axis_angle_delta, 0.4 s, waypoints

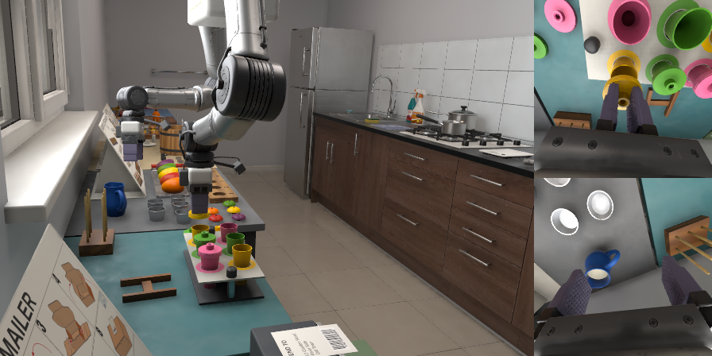R 244 -182 985, 1 15 -99, 18 97 15, 94. L 99 160 926, 0 0 -100, 9 100 0, 15. Base. Camera 265 1199 1262, -30 -92 -24, -95 30 4

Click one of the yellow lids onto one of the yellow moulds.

right position: 0.0 0.0 0.0
left position: -0.2 0.1 -0.4; rotation: 0.52 0.10 -0.85 0.4; gripper: 0.8
base: 0.0 0.0 0.0
